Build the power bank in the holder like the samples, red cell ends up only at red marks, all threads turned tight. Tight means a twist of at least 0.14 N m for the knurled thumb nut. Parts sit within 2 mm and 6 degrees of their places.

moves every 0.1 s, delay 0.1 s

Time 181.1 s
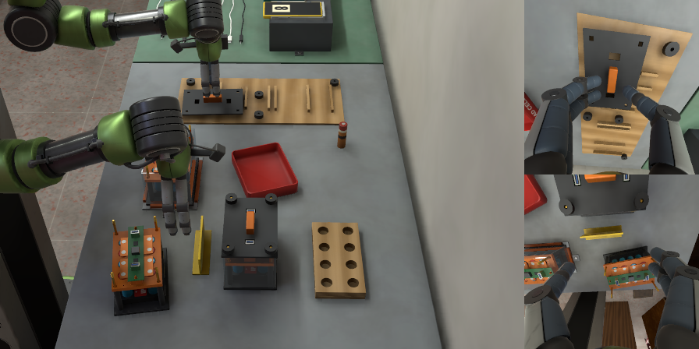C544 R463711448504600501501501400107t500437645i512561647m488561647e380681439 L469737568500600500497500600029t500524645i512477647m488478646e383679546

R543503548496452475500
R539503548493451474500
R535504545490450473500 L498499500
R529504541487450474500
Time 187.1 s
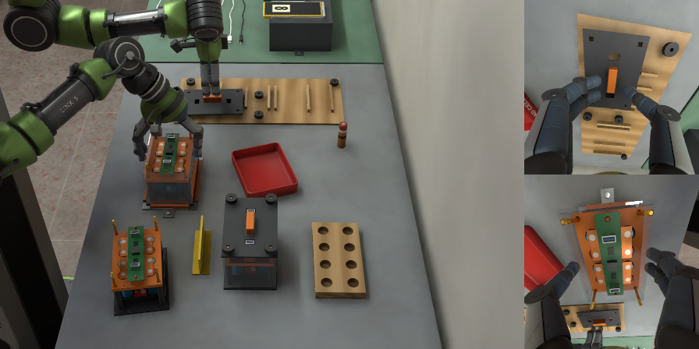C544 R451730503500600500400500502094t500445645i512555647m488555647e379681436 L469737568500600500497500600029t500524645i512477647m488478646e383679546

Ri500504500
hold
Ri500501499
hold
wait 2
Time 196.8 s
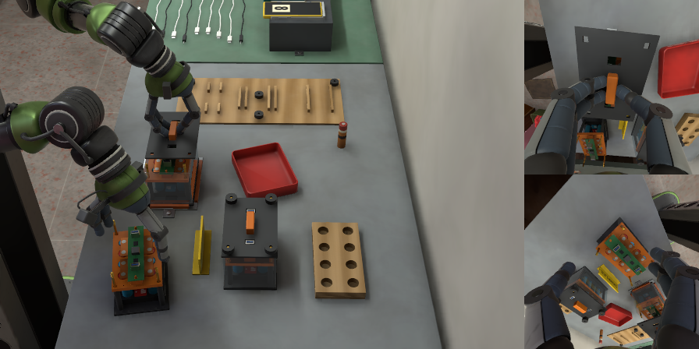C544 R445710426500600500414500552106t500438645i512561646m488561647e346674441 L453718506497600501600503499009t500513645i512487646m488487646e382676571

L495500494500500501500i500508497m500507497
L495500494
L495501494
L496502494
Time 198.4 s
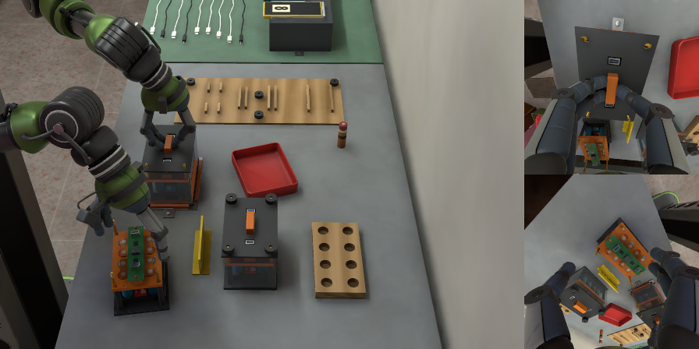C544 R445710426500600500414500552106t500438645i512561646m488561647e346674441 L451724502496600500600504499009t500513645i512487646m488487646e384676571

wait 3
Lt500497499i500504499m500503499
Lt500501500i500501500m500501500
Lt500502500i500498500m500498500
Lt500503500i500497500m500497500
Lt500504500i500496500m500496500
Lt500507500i500493500m500493500
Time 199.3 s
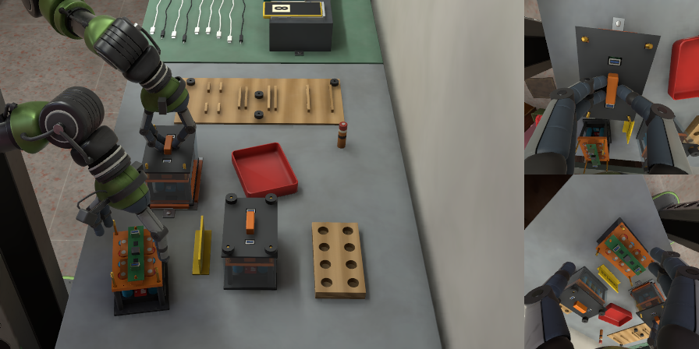C544 R445710426500600500414500552106t500438646i512561646m488561647e346674441 L451724503496600500600504499012t500515645i512486647m488486646e384676572

Lt500509501
Lt500509501i500495500
Lt500508501
hold
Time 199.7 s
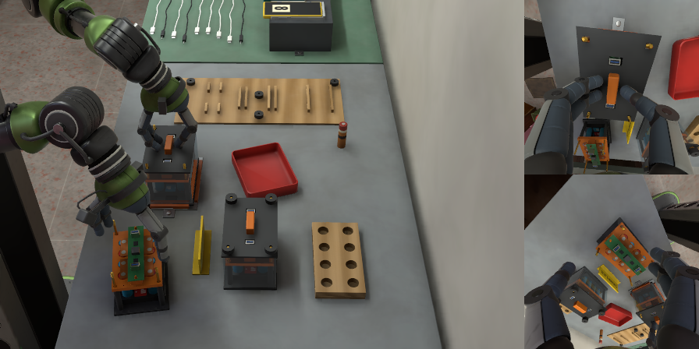C544 R445710426500600500414500552106t500438645i512561646m488561647e346674441 L451724503496600500600504499025t500522645i512479647m488479646e384676572

Lt500505501
hold
Lt500502501
hold
L501495501500498500500
L501485502500495500500t500501501
L504477504500487500500t500499501
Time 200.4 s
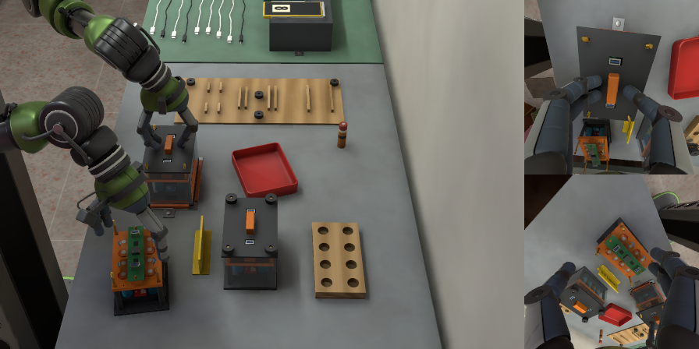C544 R445710426500600500414500552106t500438645i512561646m488561647e346674441 L451724503496600500600504499030t500526645i512478647m488478646e384676572

L506476507500476500500t500497500
L509481510500465500500m500499500
L511488514500455500500
L514496516500448500500
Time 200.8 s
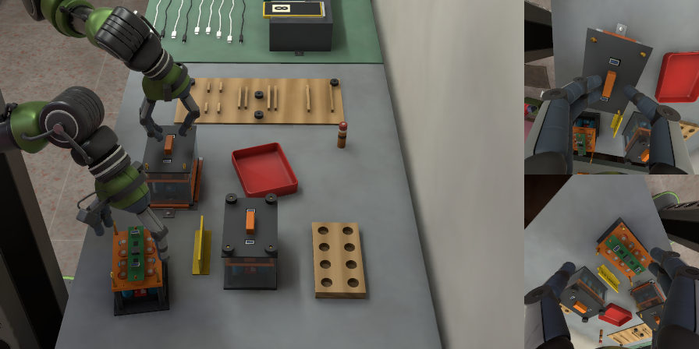C544 R445710426500600500414500552106t500438645i512561646m488561647e346674441 L452717504496600499598504520029t500525646i512478647m488478646e386677569

L517501516500444499500
L525505514498443496500
L537507510495444492500
L548509507490445489500
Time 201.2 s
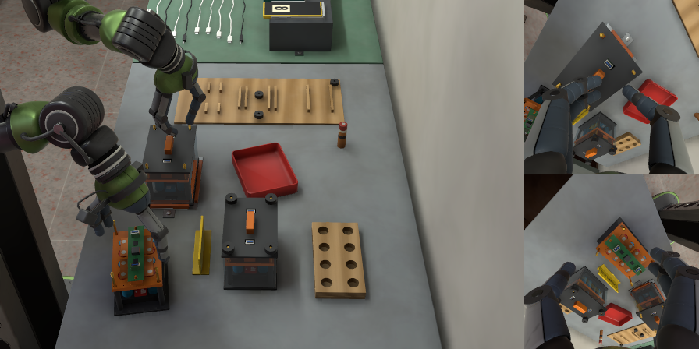C544 R445710426500600500414500552106t500438645i512561646m488561647e346674441 L458717509498600496571504571029t500524646i512478647m488477646e390679561

L557510506486446486500
L560510506483447486500
L559510508481447486500
L554509509479447488500
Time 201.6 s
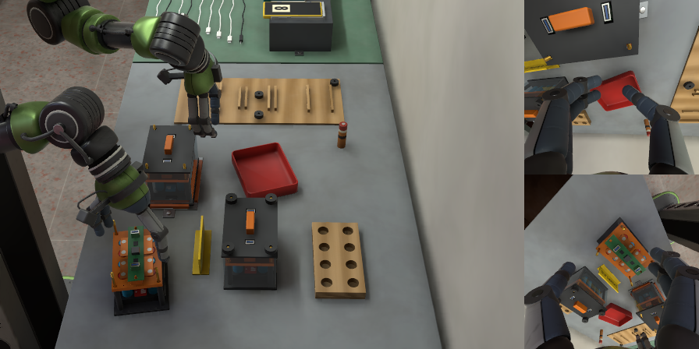C544 R445711426500600500414500552106t500438645i512561646m488561647e346674441 L475720510516598486520510598029t500524646i512478647m488477646e395681552

L548509511478447490500
L542509512477447492500
L536508513477446495500
L530508514477446498500
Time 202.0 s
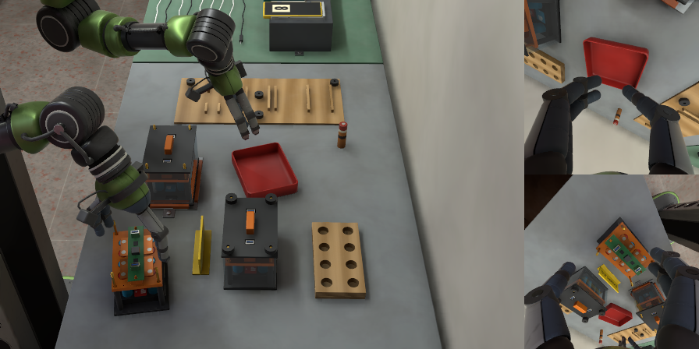C544 R445711426500600500414500552106t500438645i512561646m488561647e346674441 L491723513537591479467534588029t500524646i512478647m488477646e401681548

L524507515477446500500
L518507517477446503500
L512507518477446505500
L507507520478446508500
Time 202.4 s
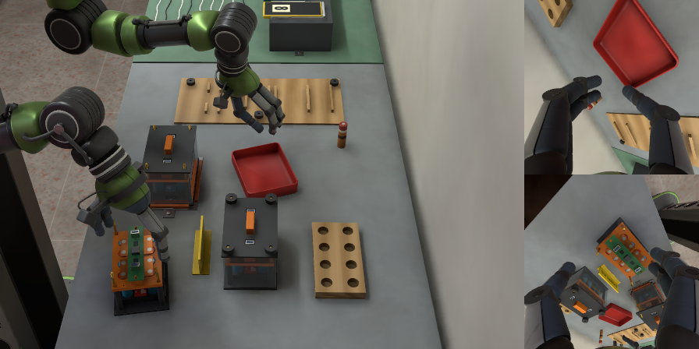C544 R445711426500600500414500552106t500438645i512561646m488561647e346674441 L501726517549585483427551544029t500524646i512478647m488477646e405681546

L501507521480447511500
L496507522481447514500
L490507523482447516500
L484507525484447519500
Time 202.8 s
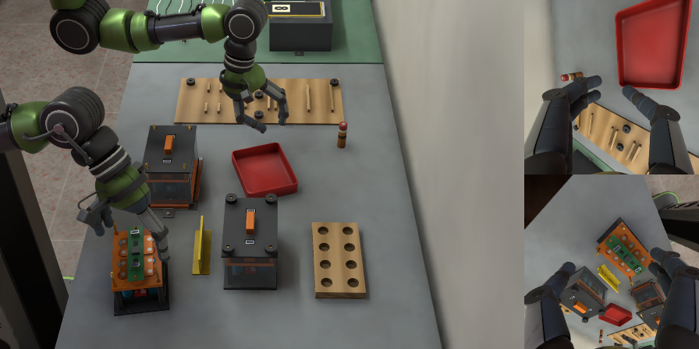C544 R445711426500600500414500552106t500438645i512561646m488561647e346674441 L502728524548588492413546484029t500524646i512478647m488477646e407681546

L478507527485448521500
L472507528487448524500
L466507529489448525500
L465506529492448525500
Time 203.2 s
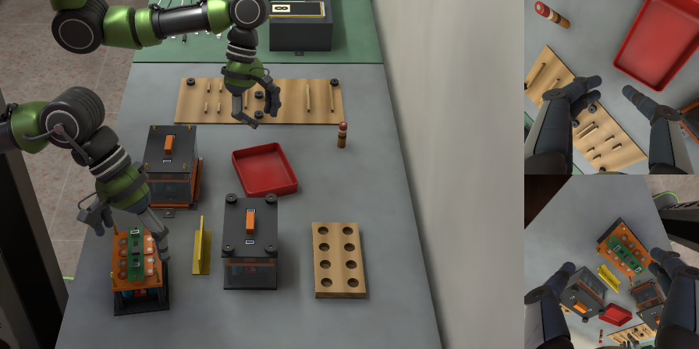C544 R445711426500600500414500552106t500438645i512561646m488561647e346674441 L498730531533594499427525437029t500524646i512478647m488477646e406681547

L469507528494447522500
L480507526496446517500
L493508523497444510500
L504508520498443505500
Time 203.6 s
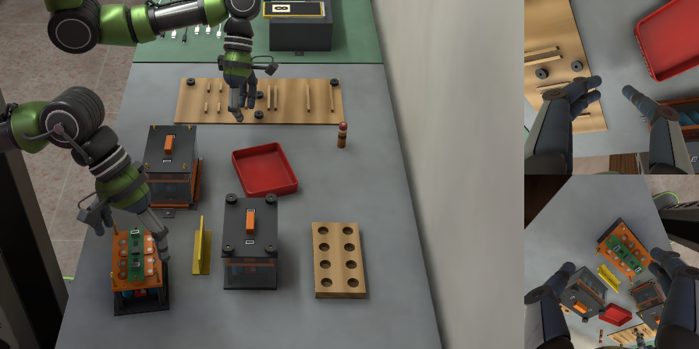C544 R445711426500600500414500552106t500438645i512561646m488561647e346674441 L487733541505600501477502403029t500524646i512478647m488477646e403681547

L510508518499442502500
L512508518499441500500
L513508517500441499500
L513508518500442499500
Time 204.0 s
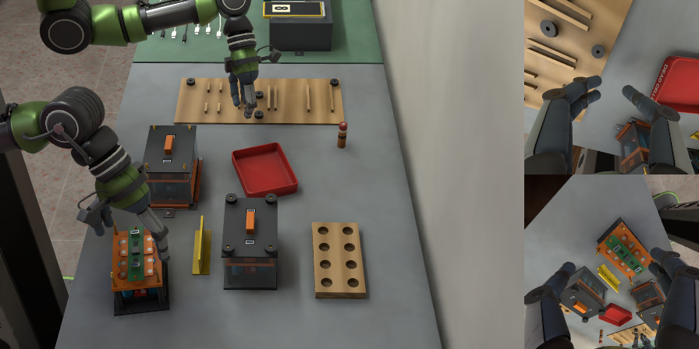C544 R445711426500600500414500552106t500438645i512561646m488561647e346674441 L489736547499600501539501408029t500524646i512478647m488477646e398681546

L513508517500444499500
L513507516501449499500
L511506513501456499500
L509505511501463498500
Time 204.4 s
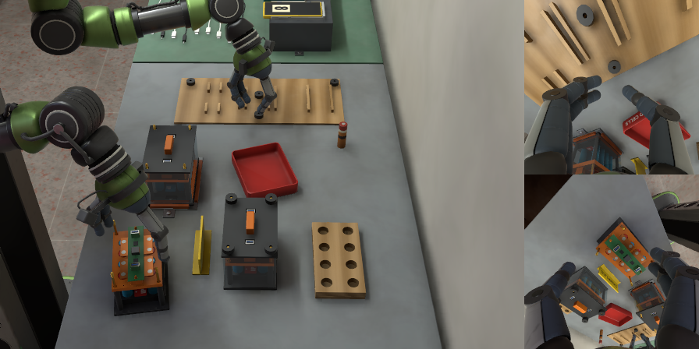C544 R445710426500600500414500552106t500438645i512561646m488561647e346674441 L493739553498600500585501448029t500524646i512478647m488477646e395681545

L508504509500468498500
L506503507500475499500
L504501504500484499500
hold
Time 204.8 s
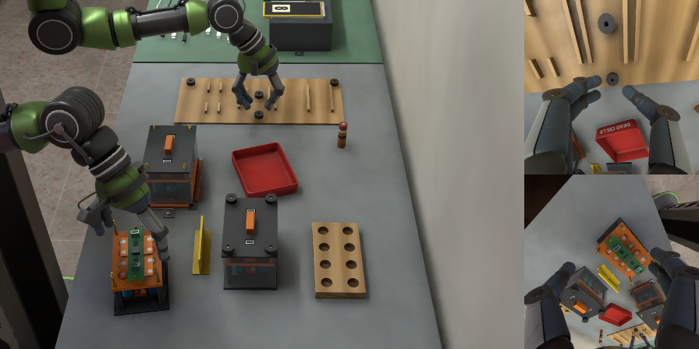C544 R445711426500600500414500552106t500438645i512561646m488561647e346674441 L496740556499600500598500483029t500524646i512478647m488477646e394681545

hold
hold
hold
hold
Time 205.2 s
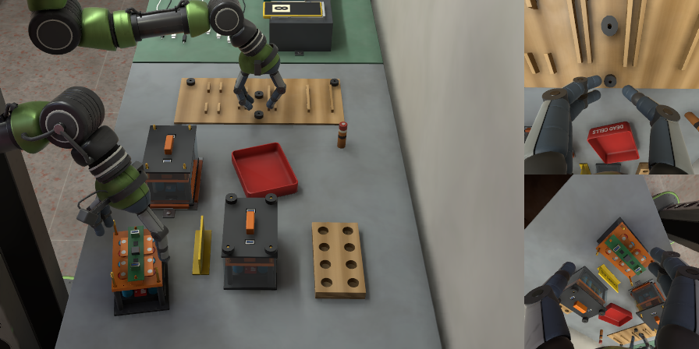C544 R445711426500600500414500552106t500438645i512561646m488561647e346674441 L497740557500600500599500490029t500524646i512478647m488477646e394681545

hold
L499509500
L499517500
L499521500
L499520500
L499513500
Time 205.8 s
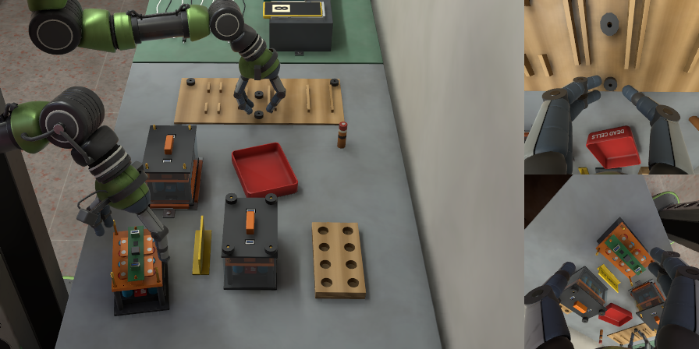C544 R445711426500600500414500552106t500438645i512561646m488561647e346674441 L497744557500600500599500489029t500524646i512478647m488477646e394681545

Lt500495500i500504500m500504501
Lt500494500i500510500m500511501
Lt500494500i500505500m500510500
Lt500494500i500506500m500506500
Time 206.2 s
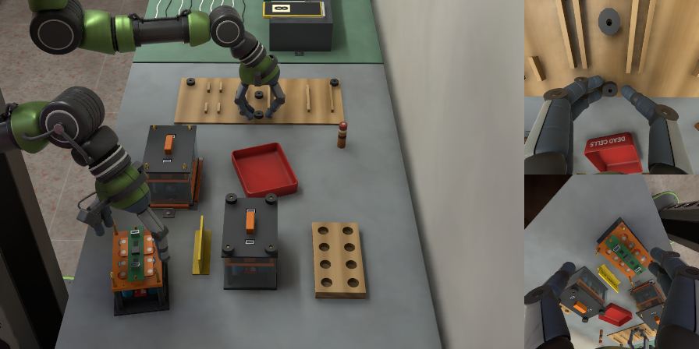C544 R445711426500600500414500552106t500438645i512561646m488561647e346674441 L497748557500600500599500489026t500522646i512479647m488479647e394681546

Li500501499m500502499
Lt500494497i500505498m500505498
L499500500t500491496i500508497m500509497
Lt500491495m500510496
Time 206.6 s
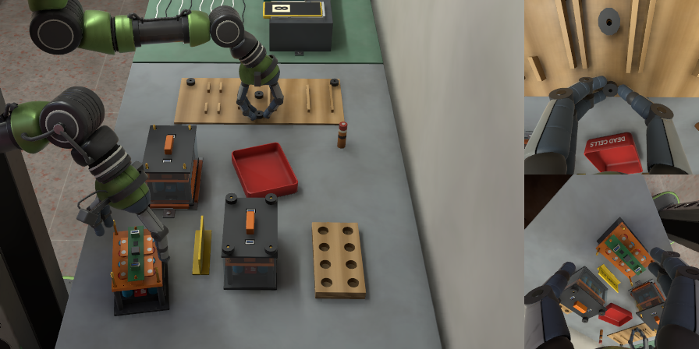C544 R445711426500600500414500552106t500438645i512561646m488561647e346674441 L497748556500600500599500489013t500516646i512485646m488486647e394681545

L499499500t500491496i500508497
L500492500
L500484500t500491497i500508498m500509497
L499472499
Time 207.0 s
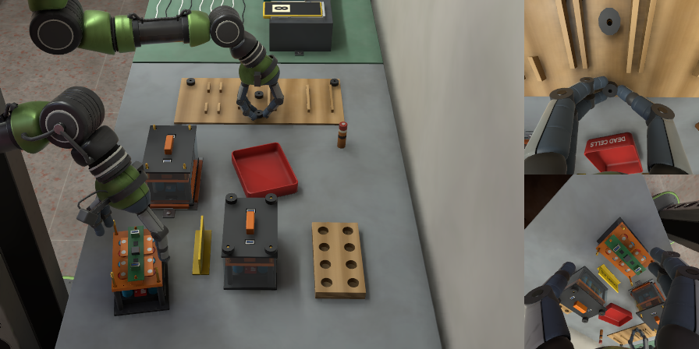C544 R445711426500600500414500552106t500438645i512561646m488561647e346674441 L497747556500600500599500489011t500515644i512486646m488487646e394681545

L497462497500501501500i500508497m500510496
L494452492500504501500t500490496i500509497
L489445486500507501500
L480444475500513500500t500489496m500510496
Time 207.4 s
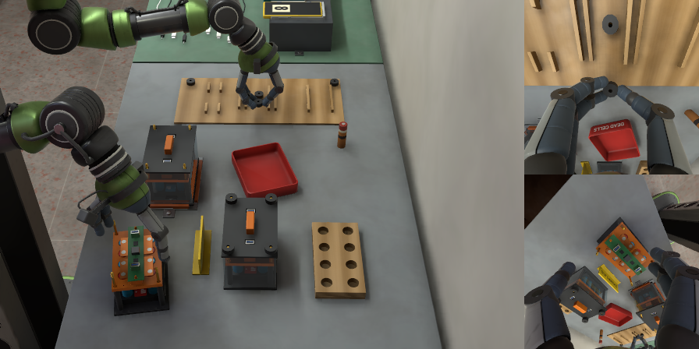C544 R445711426500600500414500552106t500438645i512561646m488561647e346674441 L496737556500600500599500488010t500515645i512487646m488488646e393681545

L470447463500519500500t500488495i500510496m500511495
L461459452500524501500t500487495
L455471444500528501500
L452483440500530501500m500511496
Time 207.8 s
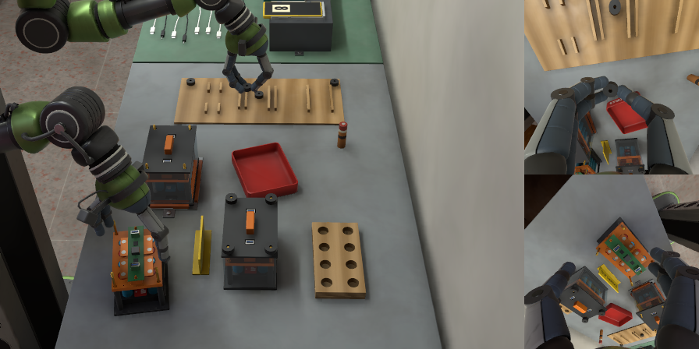C544 R445711426500600500414500552106t500438645i512561646m488561647e346674441 L489721546500600501596500471010t500515644i512487646m488488646e387680546

L450491438500532501500
L449495437500532501500
L449497437499532501500
L449497436499532501500
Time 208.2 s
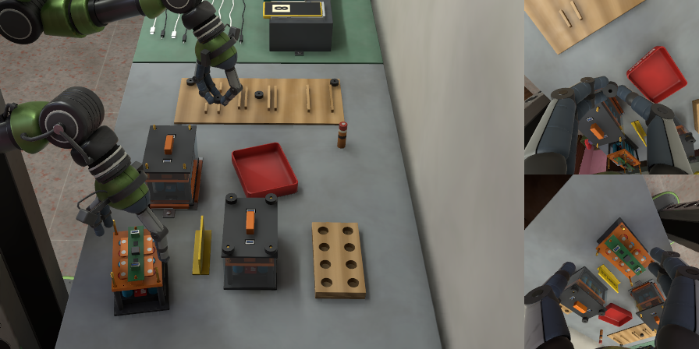C544 R445711426500600500414500552106t500438645i512561646m488561647e346674441 L473716527499600502581502441010t500515644i512487646m488488646e377678552

L450498436499532502500
L451497438500531501500
L453498441500530501500
L457498447499527501500
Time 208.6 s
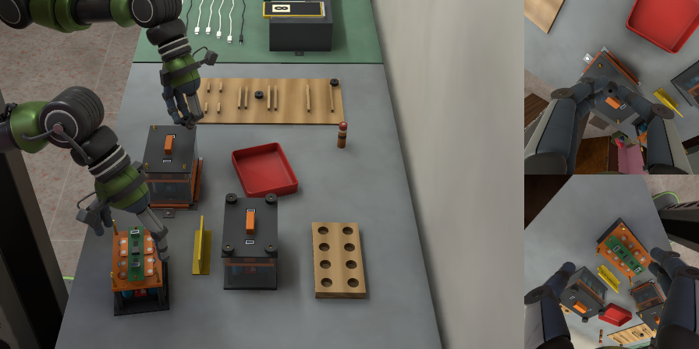C544 R445710426500600500414500552106t500438646i512561646m488561647e346674441 L458715507499600503556503418010t500515644i512487646m488488646e375676563

L463499453499524501500
L469499462499519501500
L476499470500515501500
L484499480500510501500
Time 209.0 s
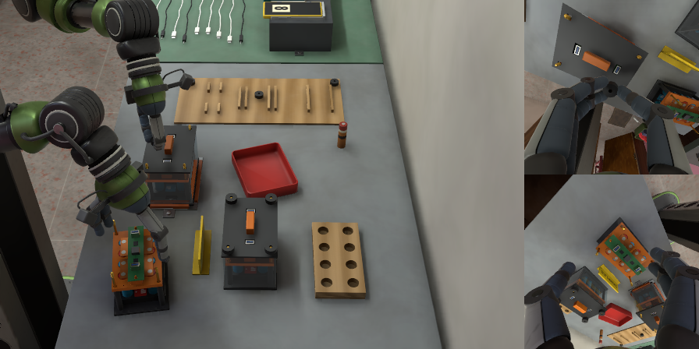C544 R445710426500600500414500552106t500438645i512561646m488561647e346674441 L445714492500600503532503405010t500515644i512487646m488488646e382677568

hold
hold
hold
hold
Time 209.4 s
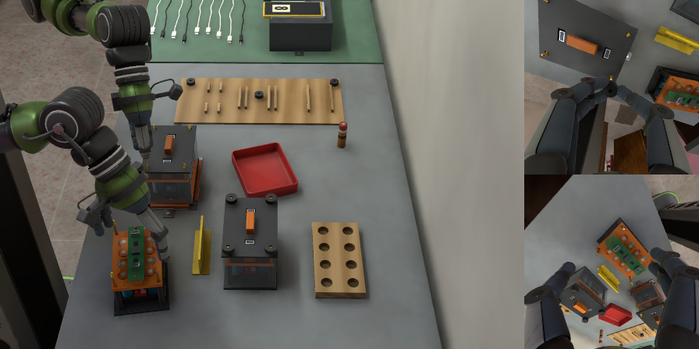C544 R445711426500600500414500552106t500438645i512561646m488561647e346674441 L441714487499600503524503403010t500515644i512487646m488488646e386677568

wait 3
L500500500
hold
L501500500
hold
L500500500
hold
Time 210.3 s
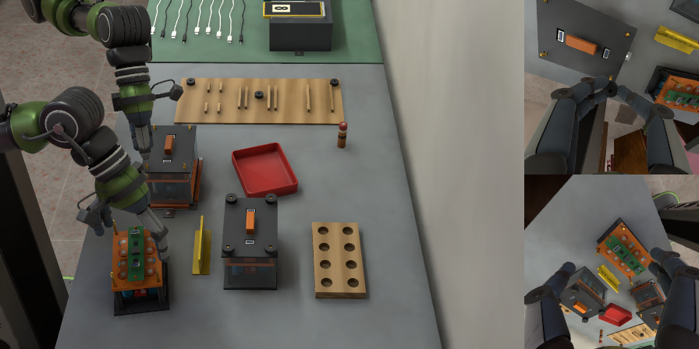C544 R445710426500600500414500552106t500438645i512561646m488561647e346674441 L442714487499600503524503403010t500515644i512487646m488488646e386677568

Lt500488496i500511496m500512495
hold
L499501500
L499508501
L498515502
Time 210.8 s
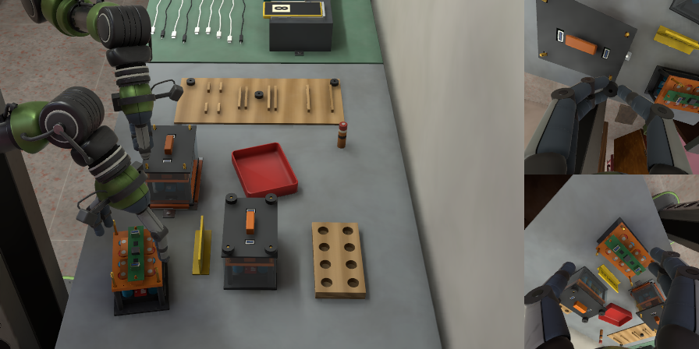C544 R445710426500600500414500552106t500438645i512561646m488561647e346674441 L442714487499600503524503403010t500515645i512488646m488488646e386677568

L498518502
L499517501
L499514500
L499511500
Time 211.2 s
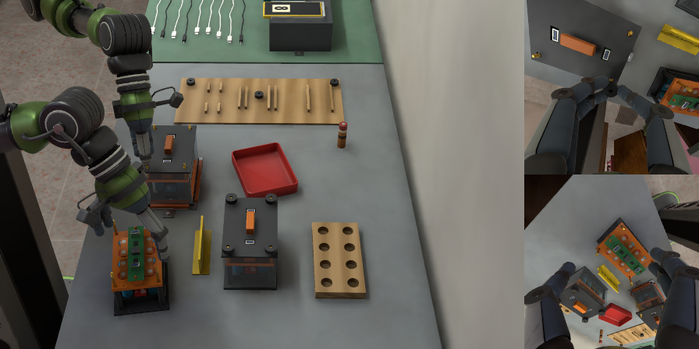C544 R445710426500600500414500552106t500438645i512561646m488561647e346674441 L441719487499600503524503403010t500515645i512488646m488488646e385677569

L499508500
L500505500
hold
hold
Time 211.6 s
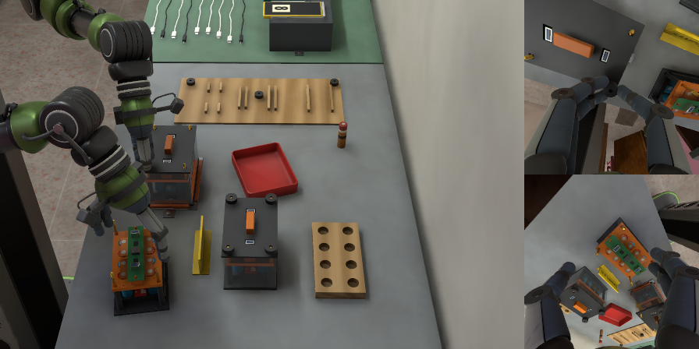C544 R445710426500600500414500552106t500438645i512561646m488561647e346674441 L441722487499600503524503403010t500515645i512488646m488488646e385677570

hold
L499500500
hold
hold
hold
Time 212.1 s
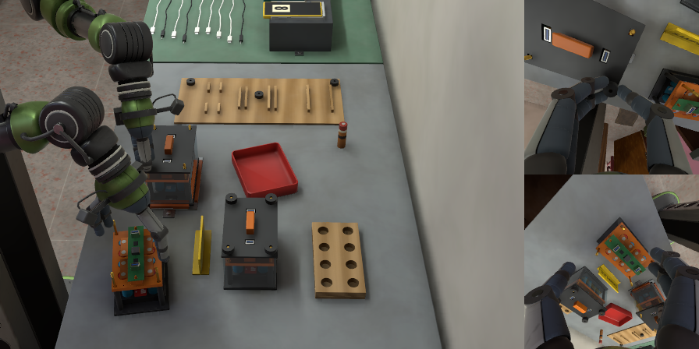C544 R445710426500600500414500552106t500438645i512561646m488561647e346674441 L441723487499600503524503403010t500515645i512488646m488488646e385677570

L500502500
L500504500t500491497i500508497m500509497
Lt500497499i500503499m500503499
Lt500501500i500499500m500499500
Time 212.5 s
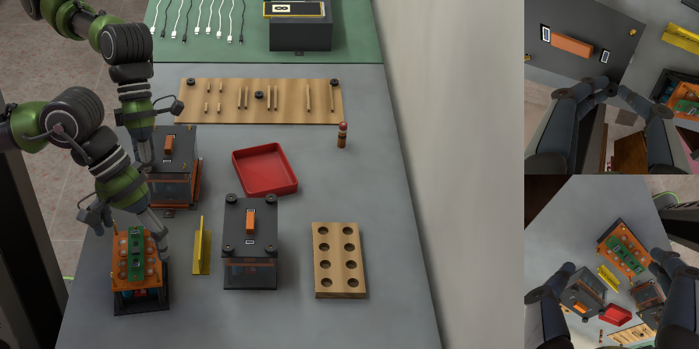C544 R445710426500600500414500552106t500438646i512561646m488561647e346674441 L441723487499600503524503403010t500515645i512487646m488488646e385677570

Lt500502500i500498500m500498500
Lt500503500i500497500m500497500
Lt500504500i500496500m500496500
Lt500505500i500494500m500493500
Lt500503500i500494500
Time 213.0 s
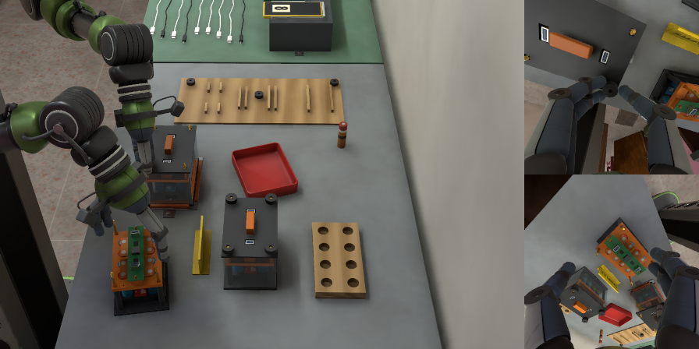C544 R445711426500600500414500552106t500438645i512561646m488561647e346674441 L441724487499600503524503403017t500519645i512484646m488485647e385677570

Li500497500m500496500
hold
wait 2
L499498501
L499489501
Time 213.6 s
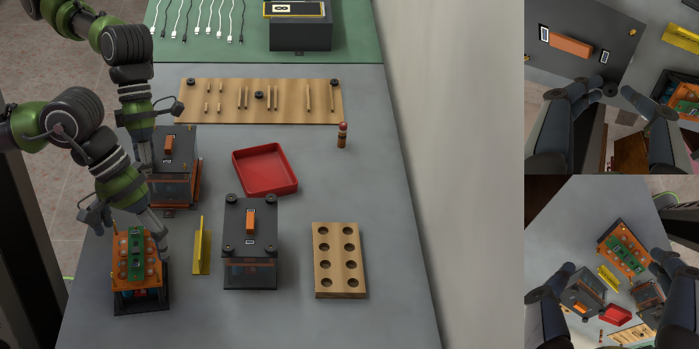C544 R445710426500600500414500552106t500438645i512561646m488561647e346674441 L441724487499600503524503403025t500522645i512479646m488479647e385677570

L500477501
L501462503
L503452507500499500500t500502500i500498500m500498500
L508444518500498500500
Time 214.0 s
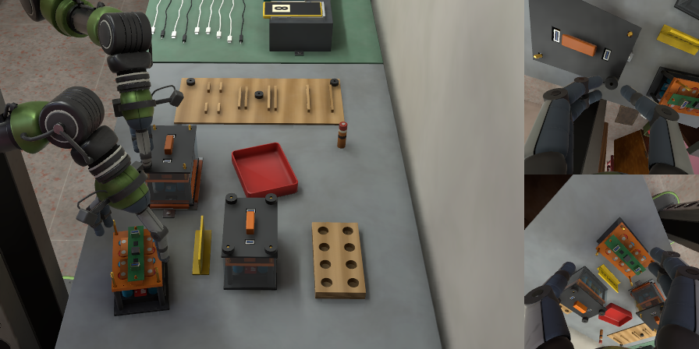C544 R445710426500600500414500552106t500438646i512561646m488561647e346674441 L442716488499600503524503403025t500522645i512479646m488479647e385677569

L515442530500497500500
L522450546500495500500t500501500
L527462559500494500500
L530477569500493500500
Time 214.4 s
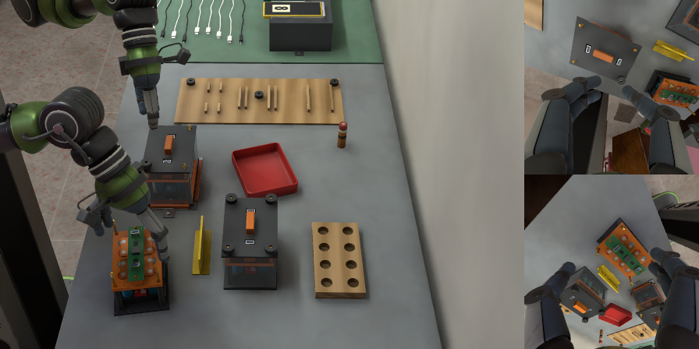C544 R445711426500600500414500552106t500438645i512561646m488561647e346674441 L447699497499600502528502404029t500523645i512477646m488477647e383678565

L529489575500492500500
L527497578500492499500
L523502580500492499500
L517503582500492499500
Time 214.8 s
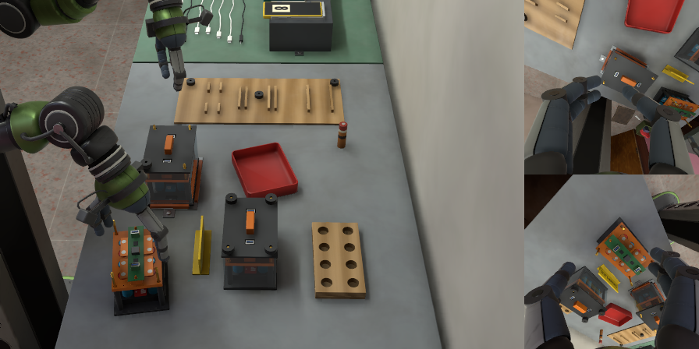C544 R445710426500600500414500552106t500438645i512561646m488561647e346674441 L456695520499600501535501406029t500524645i512477646m488477647e376677555

L513504584500492499500
L510504584500491498500
L509505584500489496500
L508508583501488494500
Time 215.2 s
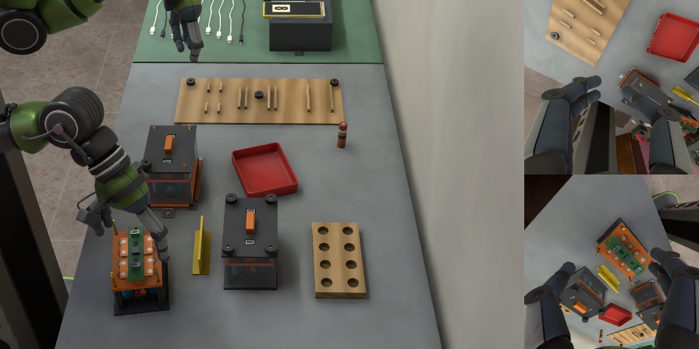C544 R445710426500600500414500552106t500438645i512561646m488561647e346674441 L461696546500600500544500410029t500524645i512477646m488477647e378678541

L508512583502487492500
L502521580503487493500
L496531576503489496500
L487545565502493500500
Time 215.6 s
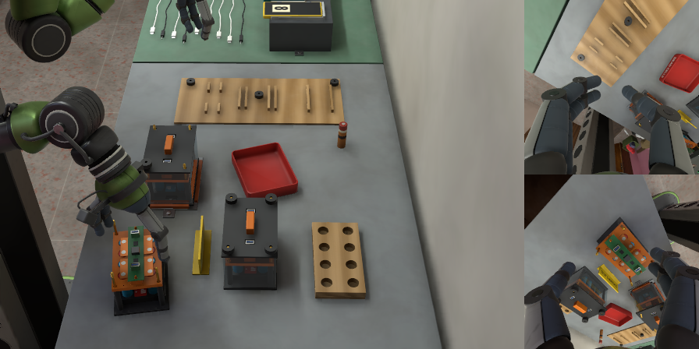C544 R445710426500600500414500552106t500438645i512561646m488561647e346674441 L464700571508600501556496417029t500524645i512477646m488477647e388680535

L480556552501497503500
L476565535499501506500
L476568521498503507500
L481566510498504506500
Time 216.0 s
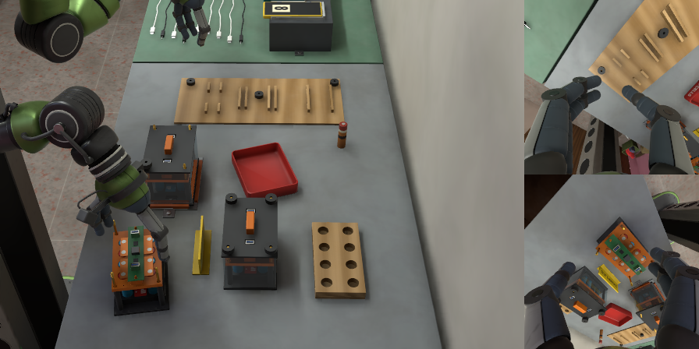C544 R445710426500600500414500552106t500438645i512561646m488561647e346674441 L458717587505600501558498419029t500524645i512477646m488477647e393680535

L486560505
L492550503500501502500
L496539501
L498525500
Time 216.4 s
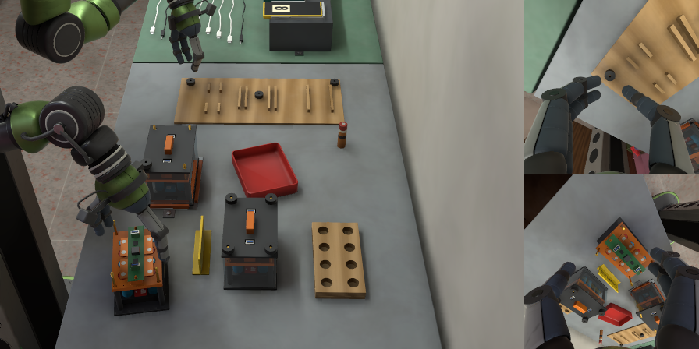C544 R445710426500600500414500552106t500438645i512561646m488561647e346674441 L454736589500600499556499417029t500524645i512477646m488477647e394680534

hold
hold
hold
hold
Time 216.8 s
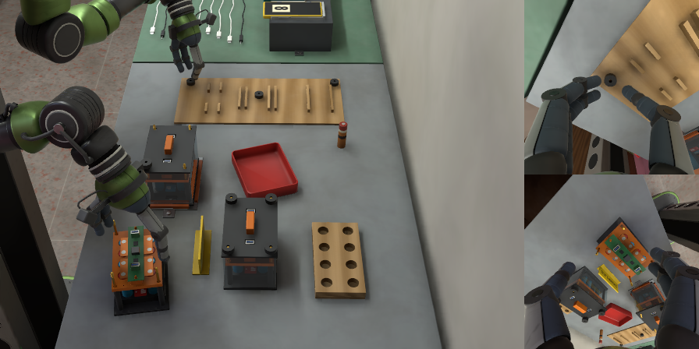C544 R445710426500600500414500552106t500438645i512561646m488561647e346674441 L454740589500600499556499417029t500524645i512477646m488477647e394680534

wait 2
L500508500
L501517500501501501500
L501521500
L500520500
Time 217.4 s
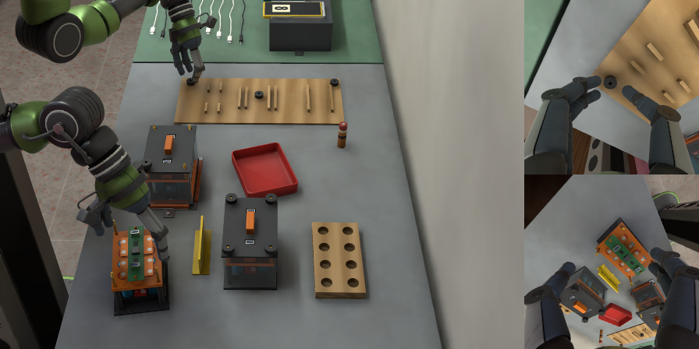C544 R445710426500600500414500552106t500438645i512561646m488561647e346674441 L454743589500600500556500417029t500524645i512477646m488477647e394680535

L500513500500500500500
L499507500t500496500i500504500m500504500
Lt500489500i500511500m500511500
Lt500497499i500503499m500503499
